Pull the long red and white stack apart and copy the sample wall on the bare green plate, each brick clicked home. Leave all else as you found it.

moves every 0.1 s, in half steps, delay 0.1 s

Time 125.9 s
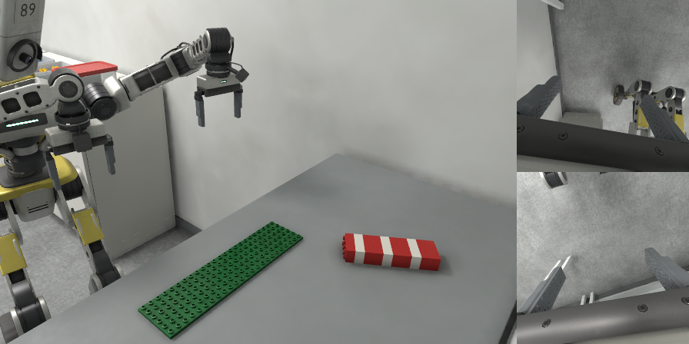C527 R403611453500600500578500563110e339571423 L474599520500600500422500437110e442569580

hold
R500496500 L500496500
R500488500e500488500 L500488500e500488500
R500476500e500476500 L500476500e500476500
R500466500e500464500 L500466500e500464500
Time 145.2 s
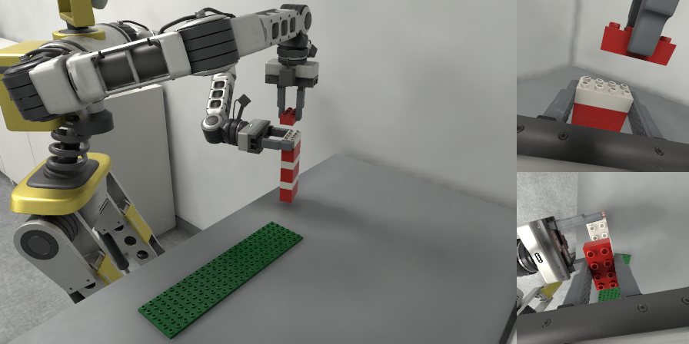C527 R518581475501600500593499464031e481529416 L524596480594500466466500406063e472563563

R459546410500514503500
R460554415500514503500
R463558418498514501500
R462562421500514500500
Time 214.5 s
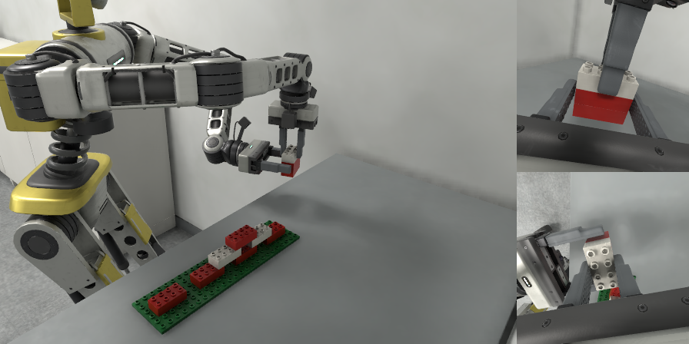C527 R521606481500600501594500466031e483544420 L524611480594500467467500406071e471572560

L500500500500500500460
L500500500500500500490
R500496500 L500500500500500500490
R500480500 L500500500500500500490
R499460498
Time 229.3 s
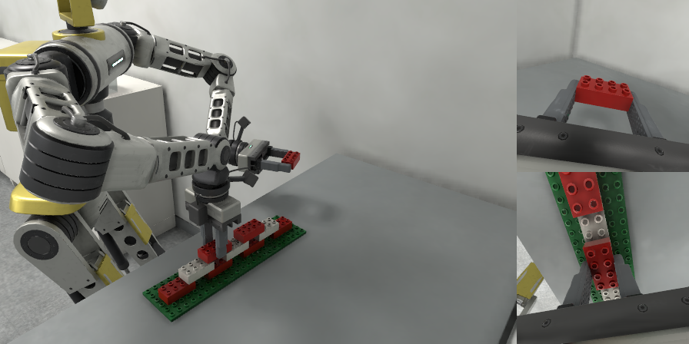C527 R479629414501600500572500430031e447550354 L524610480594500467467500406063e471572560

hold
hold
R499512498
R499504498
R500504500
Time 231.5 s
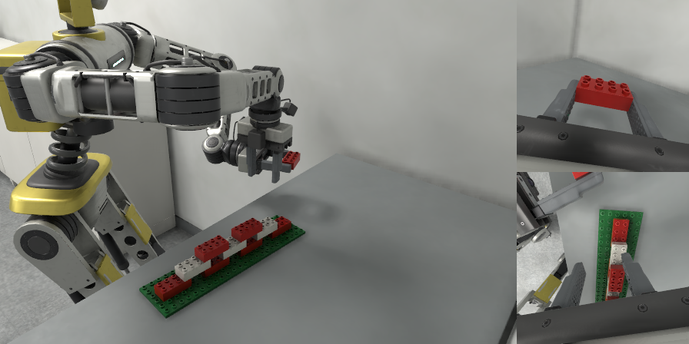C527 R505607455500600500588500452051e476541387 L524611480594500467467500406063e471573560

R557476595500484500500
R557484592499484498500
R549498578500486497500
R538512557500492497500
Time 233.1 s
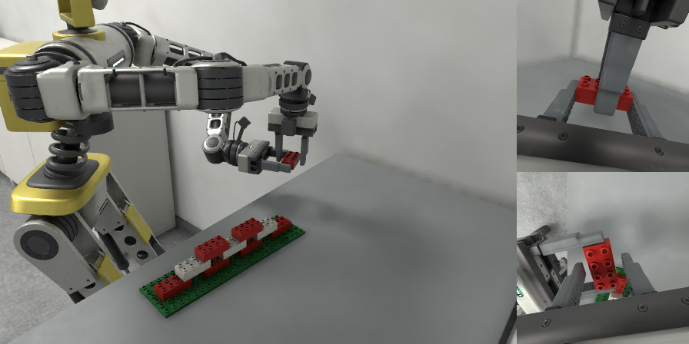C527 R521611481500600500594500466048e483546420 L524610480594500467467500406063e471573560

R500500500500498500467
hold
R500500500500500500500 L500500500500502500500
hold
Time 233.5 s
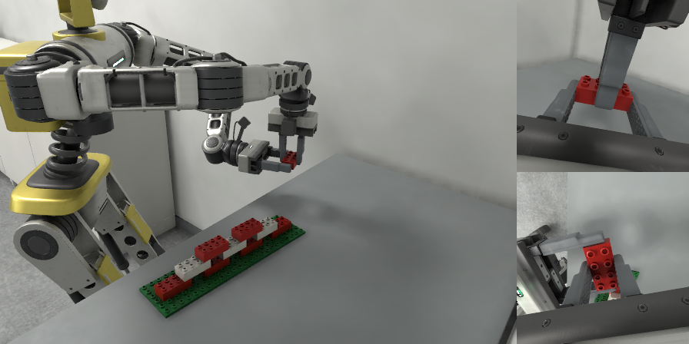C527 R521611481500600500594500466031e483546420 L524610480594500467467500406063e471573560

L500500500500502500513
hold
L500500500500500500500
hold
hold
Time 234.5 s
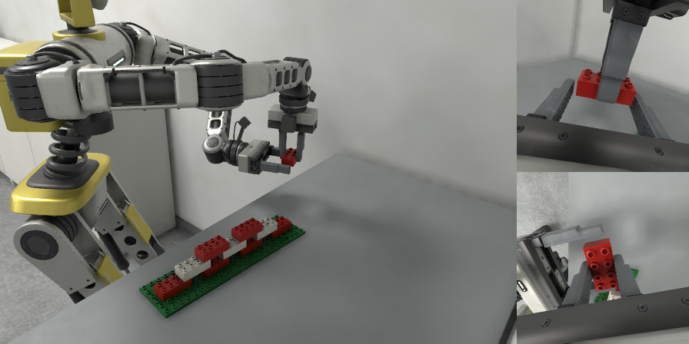C527 R521607481500600500594500466031e483545420 L524611480594500466466500406076e471572560

R462468436500514500500
R450488418500518500500
R446504413500520503500
R447516414500520503500
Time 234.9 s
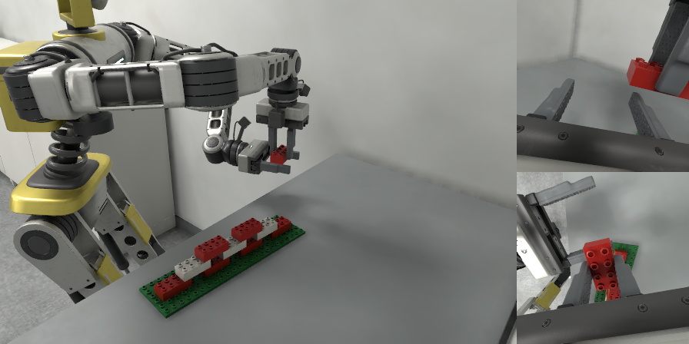C527 R513602467501600500590499457031e482540405 L524610480594500466466500406076e471572560

R449524413498520501500e469496410
R449530413498520501500
R450532418501520502500
R451536419501520502500
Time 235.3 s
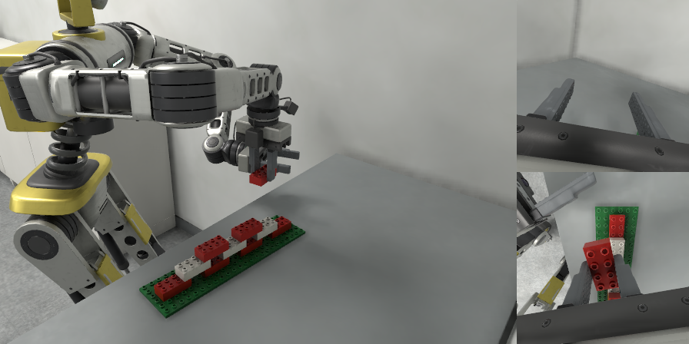C527 R502607449501600500583500444031e475540385 L524610480594500466466500406076e471572560

R451538419498520501500
R452542421498520501500
R455544424500518500500
R462540436500514500500
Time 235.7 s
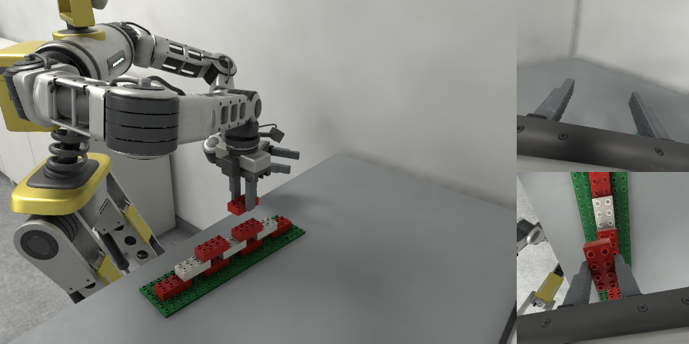C527 R492615432500600500574500432031e465543369 L524610480594500466466500406076e471572560

R471532452498508501500
R485518474498504501500
hold
hold
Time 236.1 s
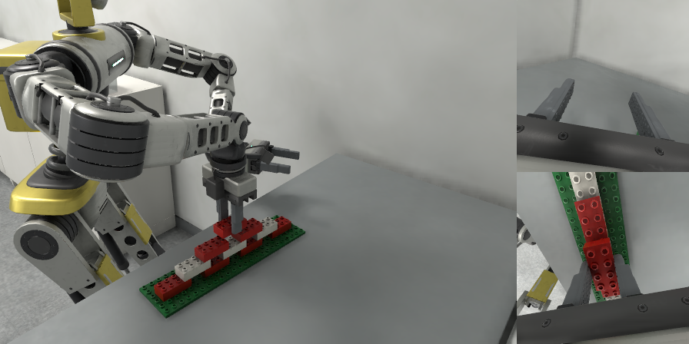C527 R486621423500600500570500428031e456547361 L524610480594500466466500406076e471572560

hold
hold
R498508501
R498518501
R498520501
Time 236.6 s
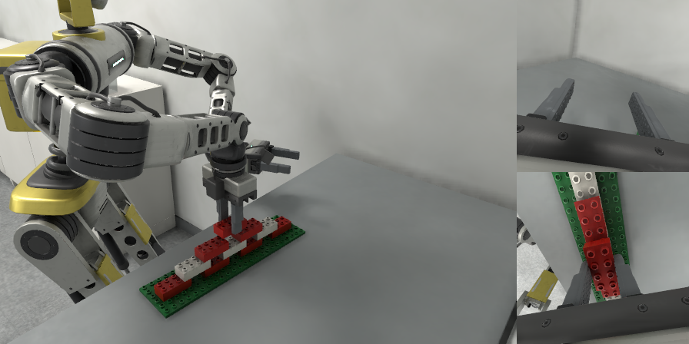C527 R486621423500600500570500428031e456547361 L524610480594500466466500406076e471572560

R500516500
R497518500
R496526498
R496528498
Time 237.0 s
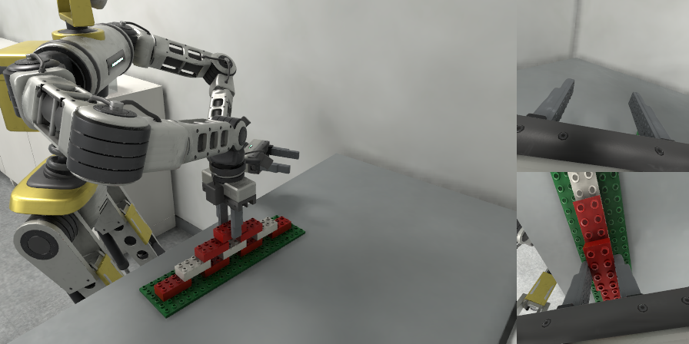C527 R486624423500600500570500428031e457548361 L524610480594500466466500406076e471572560

hold
hold
R499512498e504496502 L504482505
R500504500 L508464511
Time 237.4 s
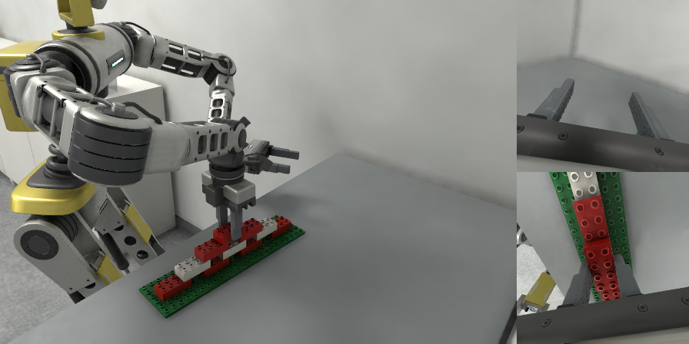C527 R486625423501600500570500428031e457549361 L524610480594500466466500406076e471572560

R500502500 L513456520
R500502500500500500519 L517458529
L519460538
R500498500500500500528 L521466541e487464535
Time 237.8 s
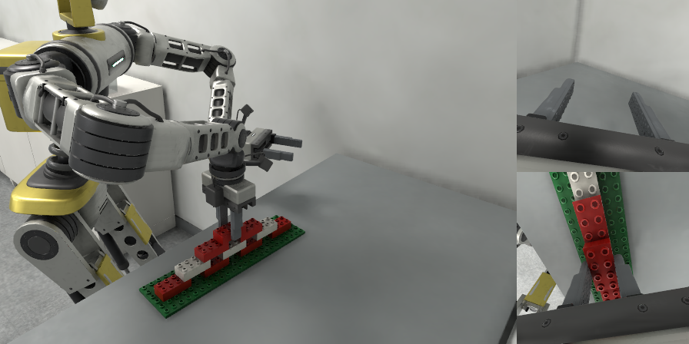C527 R486625423501600500570500428042e457548361 L526602484594500466466500406076e470567565

R500478500 L520472540e486470531
R500456500 L518478534e486474528
R499434506 L511488522
R496420515 L503496508
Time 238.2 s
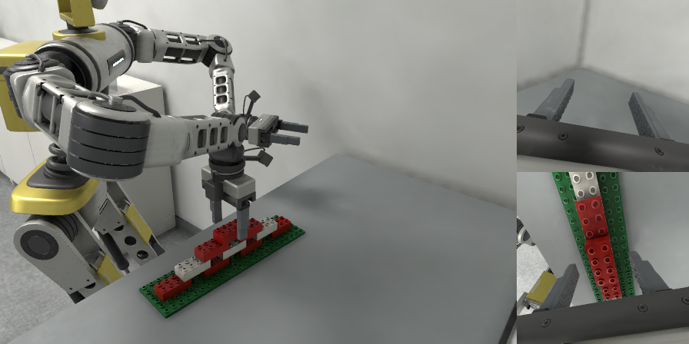C527 R486621423501600500570500428070e456546360 L530596492594500466466500406076e467560572

R492424536
R488436557
R483454573
R482470579
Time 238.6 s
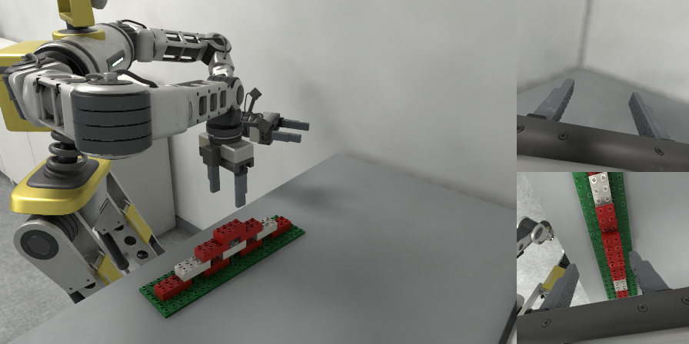C527 R485605431501600500570500428070e459540364 L531595493594500466466500406076e466559573

R485484569e544480557
R488492554
R493496530
R498498511501500502500
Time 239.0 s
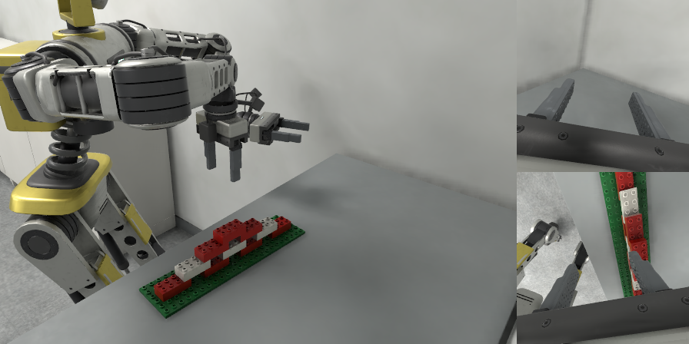C527 R481600445501600499570499428070e468535375 L531596493594500466466500406076e466560573

hold
hold
hold
hold
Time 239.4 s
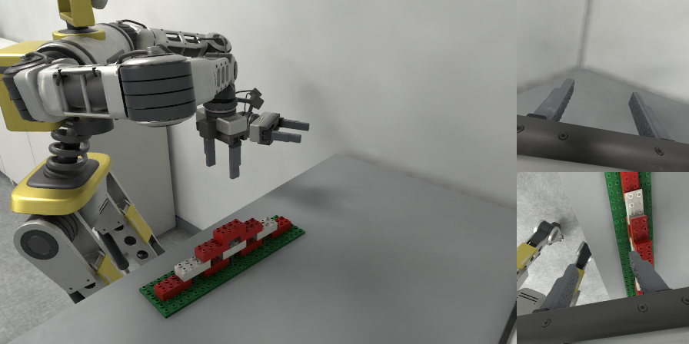C527 R481600446500600500570500428070e469535376 L531596493594500466466500406076e466560573

hold
hold
hold
hold
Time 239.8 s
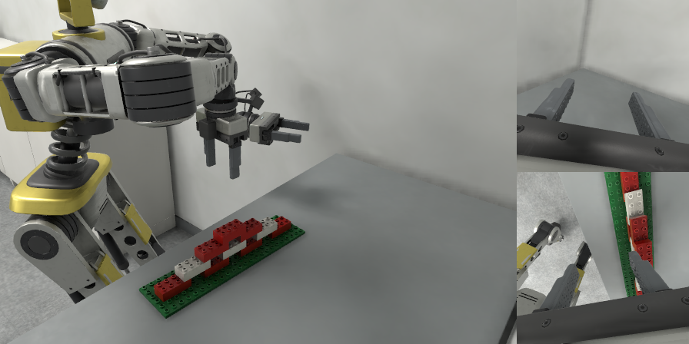C527 R481600446500600500570500428070e469535376 L531596493594500466466500406076e466560573

hold
hold
hold
hold
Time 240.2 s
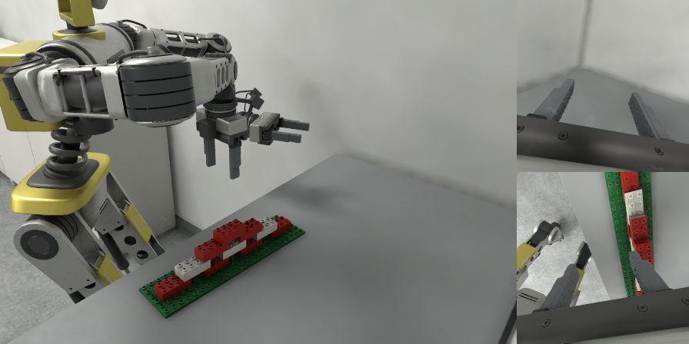C527 R481600446500600500570500428070e469535376 L531596493594500466466500406076e466560573

done
